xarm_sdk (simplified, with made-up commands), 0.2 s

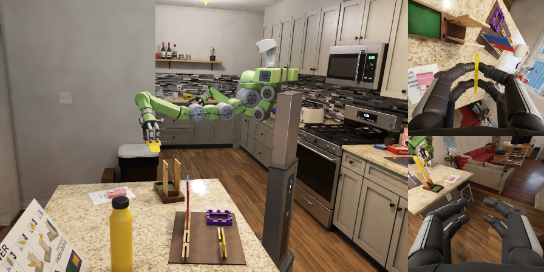R 657 -42 1277, 21 90 -38, 97 -22 0, 27, tips 18 -22 147, 18 21 146, -18 21 147, -18 -21 147. L 353 742 1210, -55 32 -77, -72 29 63, 0, tips 19 8 144, 18 -7 144, -18 -7 144, -18 8 144. Base. Camera -656 1895 1620, 51 -83 -24, -85 -53 4
right.set_servo_cartesian([657.0, -41.7, 1277.1, -179.3, -67.8, 76.4])
right.set_gripper_position(183)
right.move_thumb(18.4, -21.7, 146.9)
right.move_index(18.4, 21.5, 146.3)
right.move_middle(-18.4, 21.1, 146.6)
right.move_ring(-18.4, -21.0, 146.6)
left.set_servo_cartesian([352.9, 742.4, 1209.7, 140.8, 4.2, -115.3])
left.set_gripper_position(0)
left.move_thumb(18.7, 8.1, 144.0)
left.move_index(18.4, -6.9, 143.7)
left.move_middle(-18.4, -7.2, 144.1)
left.move_ring(-18.4, 7.8, 144.2)
base.move(0.0, 0.0, 0.0)

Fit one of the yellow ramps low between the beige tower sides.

right.set_servo_cartesian([656.9, -41.5, 1277.0, -179.3, -67.9, 76.3])
right.set_gripper_position(186)
right.move_index(18.4, 21.8, 146.4)
right.move_middle(-18.4, 21.9, 146.4)
right.move_ring(-18.4, -21.1, 146.4)
left.set_servo_cartesian([357.7, 712.8, 1190.4, 137.0, 3.2, -118.2])
left.move_thumb(18.6, -20.2, 125.0)
left.move_index(18.4, 31.9, 113.1)
left.move_middle(-18.4, 32.5, 112.1)
left.move_ring(-18.4, -32.9, 111.9)
